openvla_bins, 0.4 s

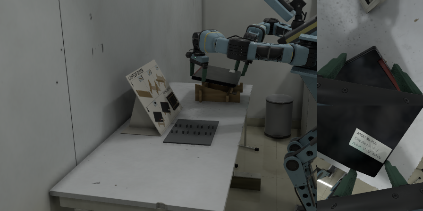R 491 -202 2338, -24 93 28, -46 -37 81, 62. L 212 -158 2087, -4 93 37, -48 -34 81, 101. Base. Camera 609, -4 -96 -28

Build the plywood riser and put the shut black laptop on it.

128 145 155 133 127 137 139 128 140 153 132 126 136 228 128 128 128
